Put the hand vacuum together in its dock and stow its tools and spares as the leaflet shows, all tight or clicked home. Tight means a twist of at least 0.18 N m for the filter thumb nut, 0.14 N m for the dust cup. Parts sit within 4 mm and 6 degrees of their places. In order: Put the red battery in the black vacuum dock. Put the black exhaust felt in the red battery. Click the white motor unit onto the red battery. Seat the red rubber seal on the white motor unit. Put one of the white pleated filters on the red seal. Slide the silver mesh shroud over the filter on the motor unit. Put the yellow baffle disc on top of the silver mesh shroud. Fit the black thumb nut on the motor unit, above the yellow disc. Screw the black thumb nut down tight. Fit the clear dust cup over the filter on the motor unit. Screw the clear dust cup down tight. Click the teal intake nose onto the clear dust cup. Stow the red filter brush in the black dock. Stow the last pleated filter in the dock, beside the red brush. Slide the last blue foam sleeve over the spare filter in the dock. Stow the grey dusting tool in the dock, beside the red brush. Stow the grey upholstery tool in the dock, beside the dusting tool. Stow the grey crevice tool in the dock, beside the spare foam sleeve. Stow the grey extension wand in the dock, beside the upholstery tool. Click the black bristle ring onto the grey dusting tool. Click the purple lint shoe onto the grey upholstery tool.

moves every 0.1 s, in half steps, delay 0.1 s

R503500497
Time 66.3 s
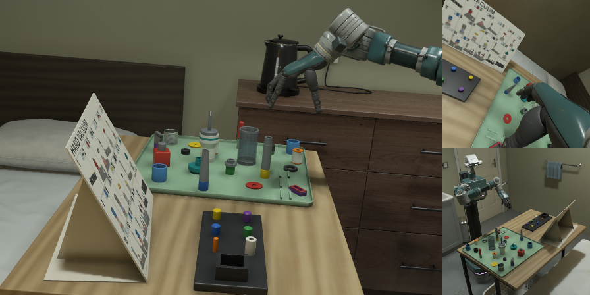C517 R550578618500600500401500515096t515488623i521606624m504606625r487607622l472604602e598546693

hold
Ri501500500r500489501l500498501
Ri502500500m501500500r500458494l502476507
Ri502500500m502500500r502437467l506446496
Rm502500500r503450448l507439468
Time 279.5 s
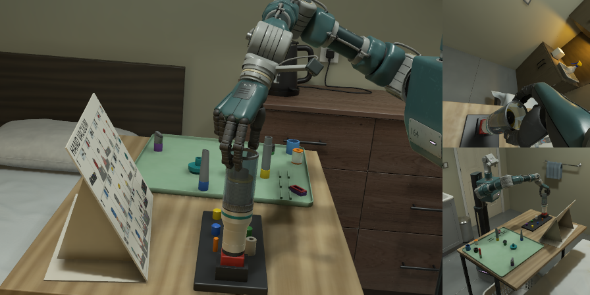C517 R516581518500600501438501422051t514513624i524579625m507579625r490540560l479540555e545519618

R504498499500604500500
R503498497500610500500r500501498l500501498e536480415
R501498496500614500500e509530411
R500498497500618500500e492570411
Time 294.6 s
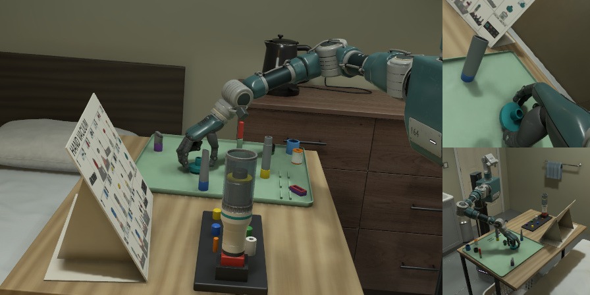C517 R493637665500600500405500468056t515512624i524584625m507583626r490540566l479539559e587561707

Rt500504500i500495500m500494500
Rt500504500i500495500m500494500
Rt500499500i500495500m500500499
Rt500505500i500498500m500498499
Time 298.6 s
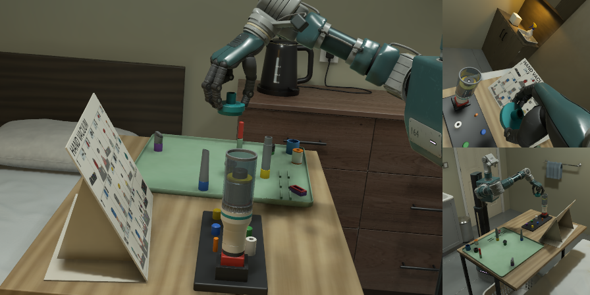C517 R511563549500600500414500448048t515515624i524578625m506578625r490542556l478542551e542528644

R520502382499496501500e492492394
R520508385499496501500e496498398
R520514391499494501500e500504402
R516520409
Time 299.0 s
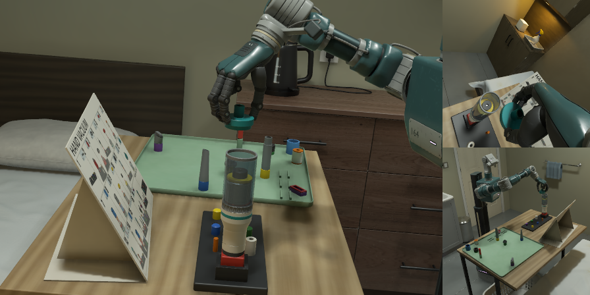C517 R514565526500600500416500446048t515515624i524578625m506578625r490542556l478542551e541527623

R513526435
R508524463499498501500
R504512484
hold
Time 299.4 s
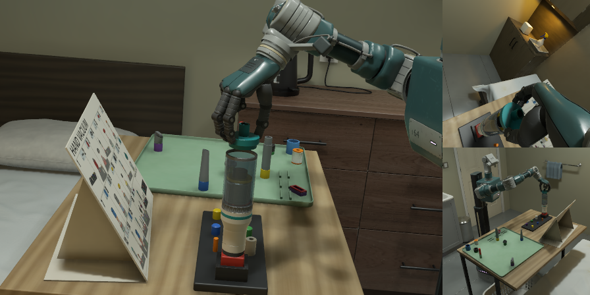C517 R516569517500600500417500444048t515515624i524578625m506578625r490542556l478542551e541529614

hold
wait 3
R503500500
R504502501
hold
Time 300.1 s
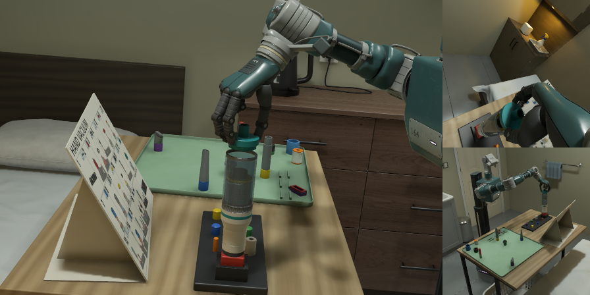C517 R516569517500600500417500444048t515515624i524578625m506578625r490542556l478542551e541529615

R503500500
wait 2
R504506499503484503500
R506514500504474504500
R503516503503492503500
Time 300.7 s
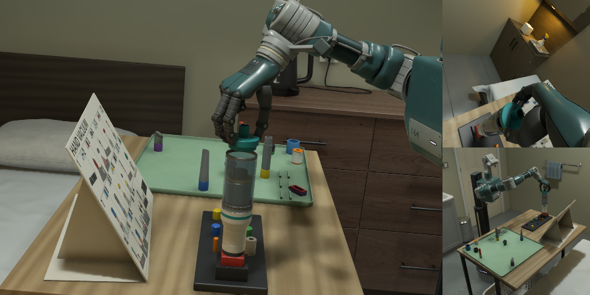C517 R516570517499600501421499439048t515515624i524578625m506578625r490542556l478542551e540531616

R501510501501520501500
R501504499500536500500
R500504497500540500500e512482470
R500504500500542500500
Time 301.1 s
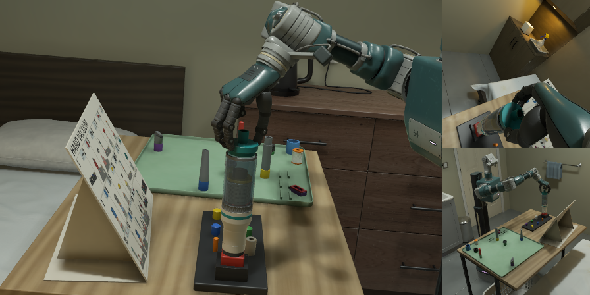C517 R516572518498600502414499450048t515515624i524578625m506578625r490542556l478542551e542529613

R501502499500542500500
R501502499500540500500
R503502500500536500500
R503502500503524500500
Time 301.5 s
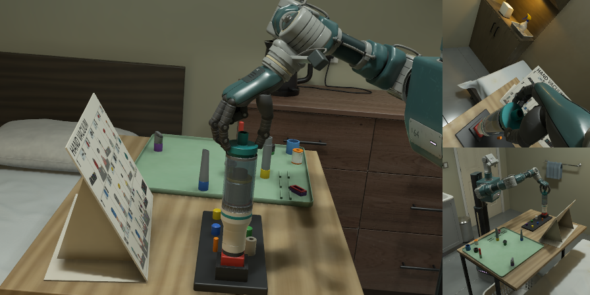C517 R515573518499600502404500473048t515515624i524578625m506578625r490542556l478542551e543527608

R503502500
hold
R503500500500500500500
hold
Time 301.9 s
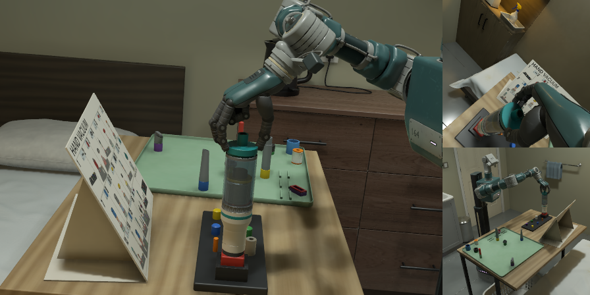C517 R515573518499600503401500483048t515515624i524578625m506578625r490542556l478542551e544527605

hold
R503504500t502534491i499483497m500482495
R503510500t503538489i498481497m499480494r499501500
R503518500t503540488i498480496m499479494
R503522500
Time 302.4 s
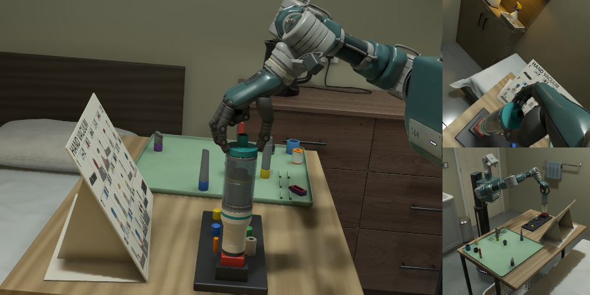C517 R515574518499600503401500483047t515515624i524578625m506578625r490543556l478542551e544528605

R503530500
R501534499
R501534499
R501530499
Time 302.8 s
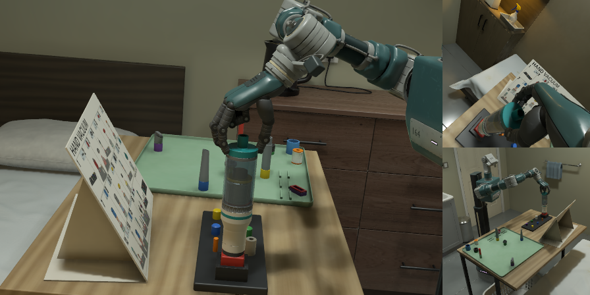C517 R516575518499600502401499483047t514516624i523578625m506578625r489543556l478542551e544529605

R503518500
R503504500e503494500
R503498500
R503494500
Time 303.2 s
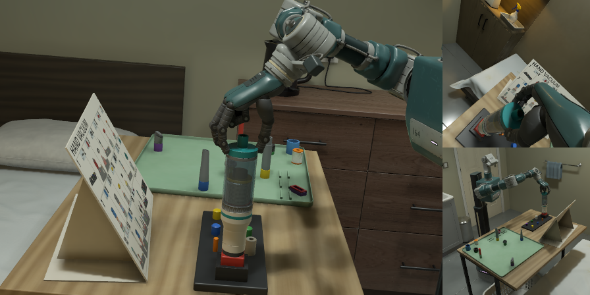C517 R515574518499600502401500483047t514516624i523578625m506578625r489543556l478542551e544528605

R504490501
R504488501
hold
hold
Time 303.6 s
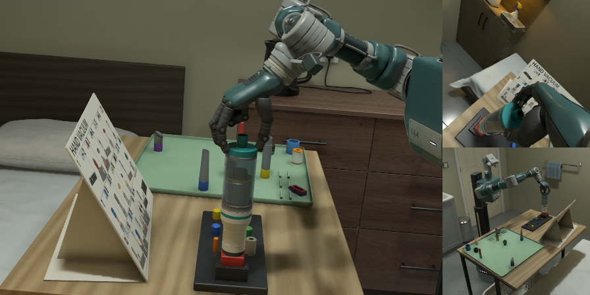C517 R515574518500600503401500483047t514515624i523577625m506578625r489543556l478542551e545527605

hold
R503494500
hold
R503496500t504536490i499482497m500482495
R503502500t503533491i499484497m500483495
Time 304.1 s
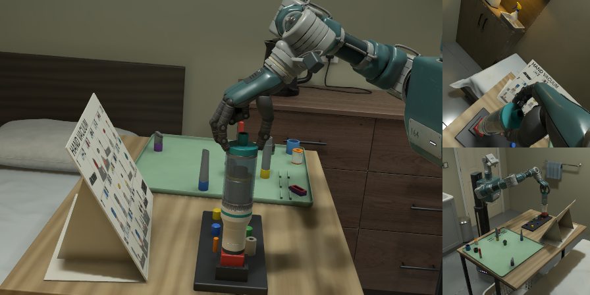C517 R515573518499600503401500483047t514515624i524577625m506578625r489543556l478542551e545527605

R503506500t503531492i499485497m499484495
R503506500t503529493i498486498m499485496
Rt503528494
Rt503527494i499487498m500486496
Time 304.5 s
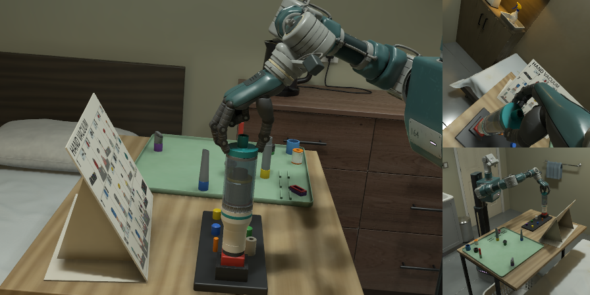C517 R516574518499600503401500483048t514515624i524578625m506578625r489543556l478542551e544527605

Ri499487498
Rt502526495
hold
Rt501520497i499490499m499490498
Rt500507499i500497499m500497499
Rt500500499i500501500m500501500
Rt500499500i500502500m500501500
Rt500499500i500502500m500502500
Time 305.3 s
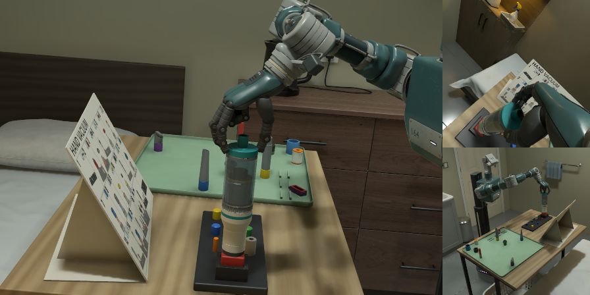C517 R516574518499600503401500483053t515512624i524580625m507580625r489543556l478542551e544527605

Rt500498500i500502500m500502500
Rt500494500i500505500m500505500r500499501l500499501
Rt500492500i500508500m500508500r500500503l500500503
Rt500495500i500505500m500506500r500500504l500499504
Rr500499503l501498506
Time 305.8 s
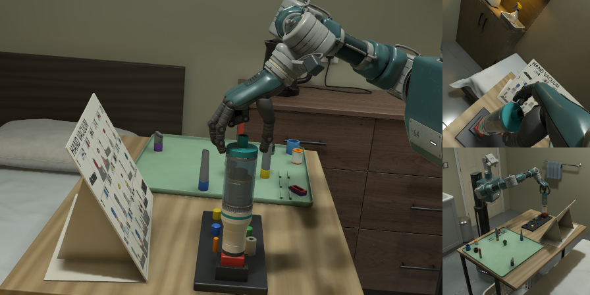C517 R516574518499600503401500483065t515506624i524586626m507587626r490542558l478542553e544527605

R501494499r501497504
R501484499m499500500r501498504l501500502e500486500
R503468500r500499505l500500502e500468500
R503454500r500500502e500454500
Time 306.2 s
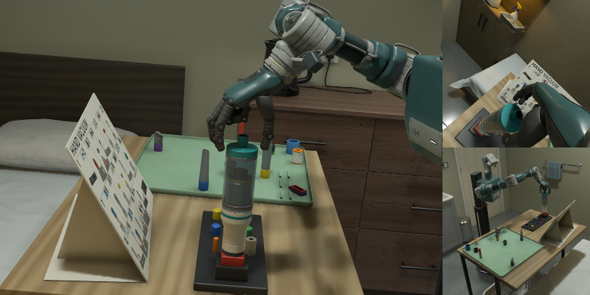C517 R515572518499600503401500483067t515506624i524587625m506588625r490540563l478540558e544526605

R503444500t500501500r500500502e500452500
R503442500l501499501e501450499
R503448500e500454500
R503452500e500456500
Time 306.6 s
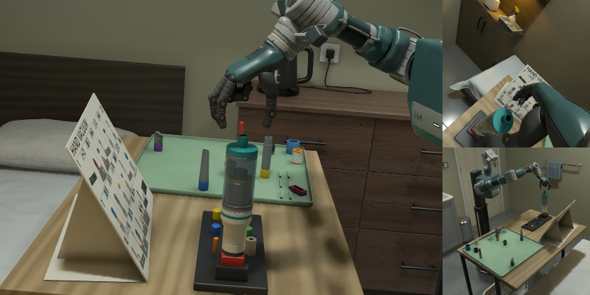C517 R516561518499600503401500483066t515506624i524587625m506588625r490540566l479539560e545516605

R503452500e499456499
R503452500e500454500
R503454500e499456499
R503456500e499456499
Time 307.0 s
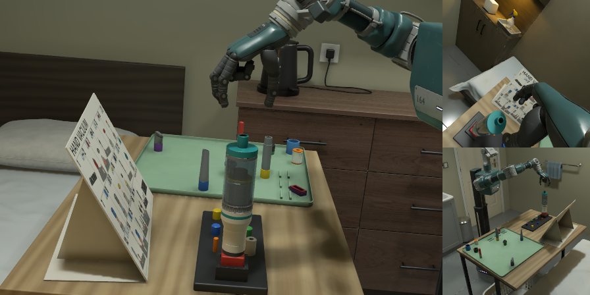C517 R516551518499600503401500483066t515506624i524587625m506588625r490540566l479539560e545505605

R503464500e497458500
R501478499e499472499
hold
hold
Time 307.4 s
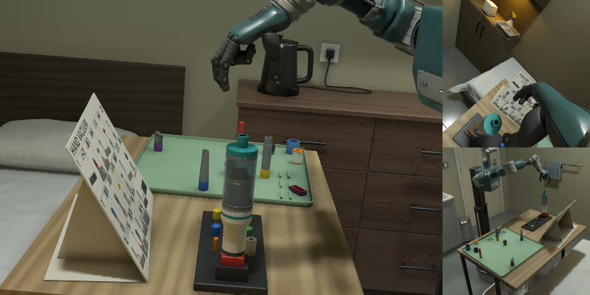C517 R515546518499600503401500483066t515506624i524587625m506588625r490540566l479539560e544499605

hold
hold
hold
B499499501
B497494505
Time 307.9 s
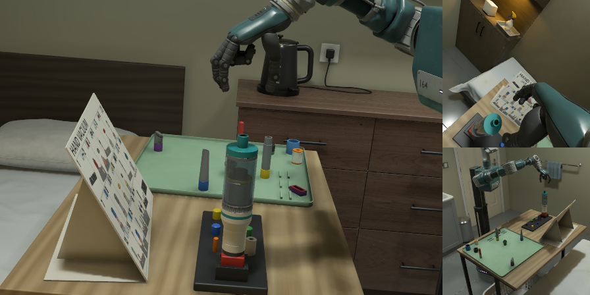C517 R515546518499600503401500483066t515506624i524587625m506588625r490540566l479539560e545499605

B492484513
B486471523
B480458531
B476449538
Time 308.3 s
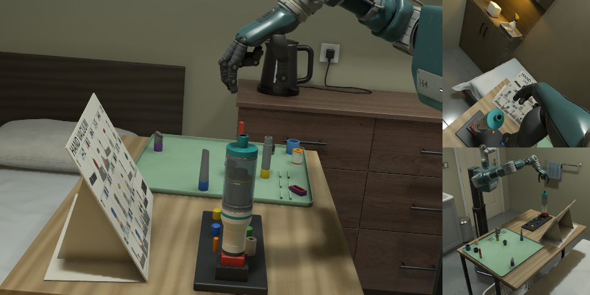C517 R522546520499600503403500478066t515506624i524587625m506588625r490540566l479539560e546498610

B474444542
B473443545
B474444544
B476448541
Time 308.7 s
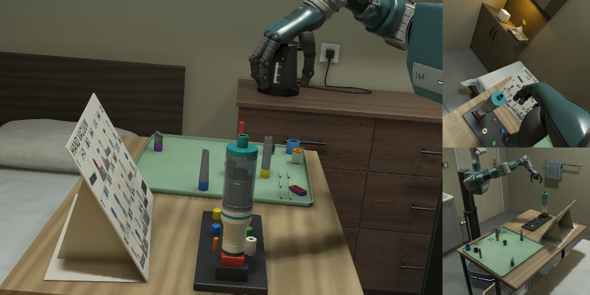C517 R536546532499600503406500466066t515506624i524587625m506588625r490540566l479539560e549499623

B479455535
B483465527
B489476518
R506500494
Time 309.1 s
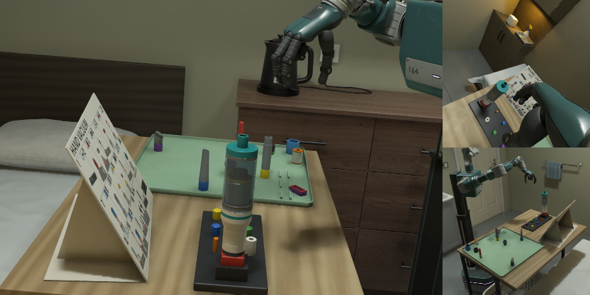C517 R544546540499600502409500459066t515506624i524587625m506588625r490540566l479539560e550499631

hold
hold
hold
hold
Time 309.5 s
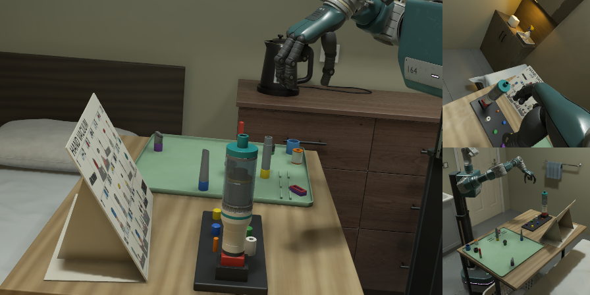C517 R544546539499600503409500458066t515506624i524587625m506588625r490540566l479539560e550499631

hold
hold
hold
hold
